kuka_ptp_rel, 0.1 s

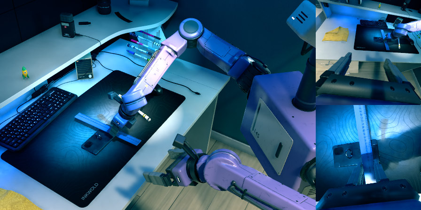R joints 121 53 38 105 56 71 76, 553 -358 49, 30 -28 -91, -68 -73 0, 33. L joints 145 54 50 128 97 28 10, 481 56 290, 49 -66 -57, -80 -60 1, 94. Torso joints 651. Camera 661 641 997, -21 -75 -63, -97 23 4

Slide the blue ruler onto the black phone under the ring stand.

R: PTP_REL {A1 -1.20, A2 -0.91, A3 0.40, A4 -0.89, A5 0.07, A6 -0.35, A7 1.02}
R: GRIP(0.1)
